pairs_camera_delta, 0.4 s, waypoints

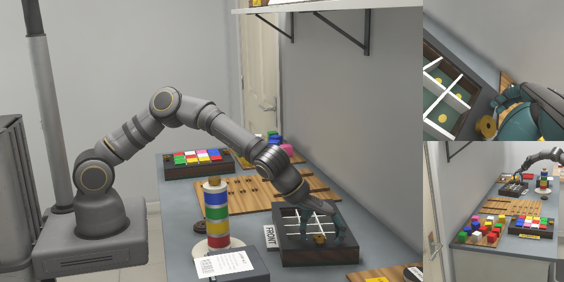R 253 223 1013, 7 96 28, 98 -1 -21, 62, tips 13 2 104, 18 77 106, 4 77 106. Base. Camera 1493, -7 -96 -28

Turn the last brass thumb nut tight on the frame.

position x=+25 y=+0 z=-3 grip=+1 thumb thumb_x=+0 thumb_y=-1 thumb_z=+0 index index_x=+0 index_y=-1 index_z=+0 middle middle_x=+0 middle_y=-1 middle_z=+0 | base forward=+0 left=+0 turn_left=+0.0
